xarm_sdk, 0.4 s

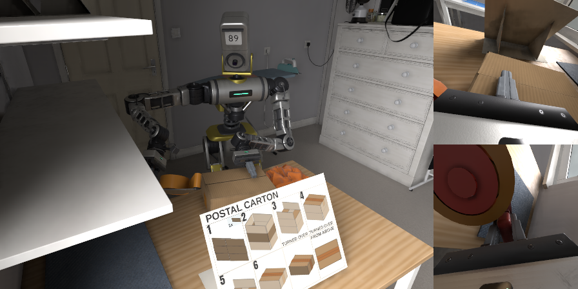R 546 -460 925, 71 -24 -66, 58 -32 75, 22. L 490 -53 880, 95 4 -32, 5 -100 4, 0. Base. Camera 1409 -388 1495, -88 18 -44, 21 98 -2
right.set_servo_cartesian([546.1, -460.3, 924.9, 131.5, -5.3, 67.1])
right.set_gripper_position(169)
left.set_servo_cartesian([490.4, -52.7, 879.7, 172.8, -71.4, 9.7])
left.set_gripper_position(0)
base.move(0.0, 0.0, 0.0)

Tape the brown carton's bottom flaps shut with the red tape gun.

right.set_servo_cartesian([539.0, -473.4, 954.8, 114.5, 18.4, 78.7])
right.set_gripper_position(2)
left.set_servo_cartesian([490.2, -51.9, 876.7, 173.3, -70.9, 9.3])
